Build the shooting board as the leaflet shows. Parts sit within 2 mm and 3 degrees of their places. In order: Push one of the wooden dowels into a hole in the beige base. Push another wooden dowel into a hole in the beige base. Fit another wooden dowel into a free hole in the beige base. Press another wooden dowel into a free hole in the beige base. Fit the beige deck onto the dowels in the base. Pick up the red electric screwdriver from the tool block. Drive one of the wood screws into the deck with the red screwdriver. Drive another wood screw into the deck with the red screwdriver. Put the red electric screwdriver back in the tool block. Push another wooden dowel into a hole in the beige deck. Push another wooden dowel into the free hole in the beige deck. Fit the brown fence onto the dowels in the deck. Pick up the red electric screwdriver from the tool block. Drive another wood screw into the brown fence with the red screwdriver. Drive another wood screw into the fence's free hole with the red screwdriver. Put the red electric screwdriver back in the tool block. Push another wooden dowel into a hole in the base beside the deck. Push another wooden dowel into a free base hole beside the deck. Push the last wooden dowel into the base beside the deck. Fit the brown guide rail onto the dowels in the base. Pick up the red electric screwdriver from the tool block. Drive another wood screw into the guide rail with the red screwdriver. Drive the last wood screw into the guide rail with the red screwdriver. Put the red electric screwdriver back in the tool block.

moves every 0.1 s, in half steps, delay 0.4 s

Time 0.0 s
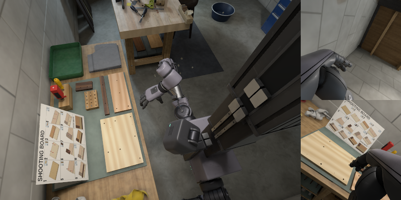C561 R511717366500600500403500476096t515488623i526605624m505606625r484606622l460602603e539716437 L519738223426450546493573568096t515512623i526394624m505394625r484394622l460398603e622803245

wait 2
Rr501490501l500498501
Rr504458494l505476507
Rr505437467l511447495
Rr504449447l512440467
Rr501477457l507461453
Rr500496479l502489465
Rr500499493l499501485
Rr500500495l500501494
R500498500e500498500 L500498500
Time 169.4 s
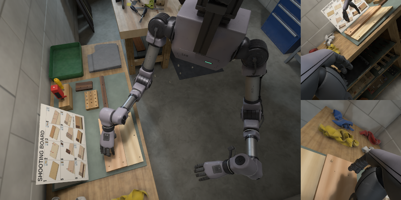C561 R453748314500600499488499401087t516495624i525595627m505599625r485599621l461597606e498712404 L583737279500600500600500507088t515505624i525402626m505402625r485401622l462406607e646705344

R466502556500538500500i501505498
R467502555500538500500i500504498
R465502554500538500500i501505498
R466504556502538501500i500504498
R467504555502536501500i501505498
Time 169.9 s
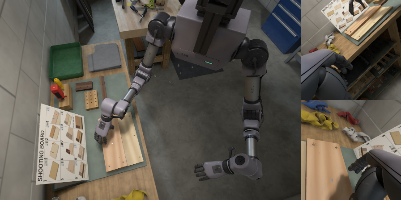C561 R444748330500600500454500411087t516495624i525594628m505599625r485599621l461597606e497715417 L583737279500600500600500507088t515505624i525402626m505402625r485401622l462406607e646705344

R466502556500538500500i500503498
R466502556500538500500i501505498
R466504556500538500500i500504498
R465504554502538501500i501505498
R467504555503536499500i500503498
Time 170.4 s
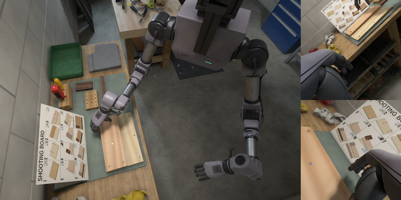C561 R435749345500600500426500433087t516495624i525595627m505599625r485599621l461597606e495715429 L583737279500600500600500507088t515505624i525402626m505402625r485401622l462406607e646705344

R467504555500538500500i501505498
R466504556500538500500i500504498
R467504555502536501500i501505498
R467504555502538501500i500504498
R466506556500538500500i501505498
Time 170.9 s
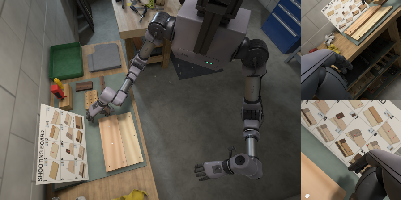C561 R425750360500600500407500463087t516495624i525594628m505599625r485599621l461597606e490713439 L583737279500600500600500507088t515505624i525402626m505402625r485401622l462406607e646705344

R464504555500538500500i500504498
R467504555501538498500i501505498
R467506555503538499500i500503498
R467506555502536501500i501505498
R466504556502538501500i500504498
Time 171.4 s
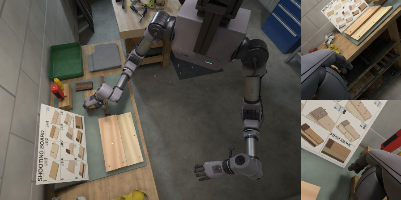C561 R416751375500600499400500498087t516495624i525595627m505599625r485599621l461597606e483709447 L583737279500600500600500507088t515505624i525402626m505402625r485401622l462406607e646705344

R466506556500538500500i501505498
R464506555500538500500i500503498
R466506556500538500500i501505498
R467506555502536501500i500504498
R466506556502538501500i501505498
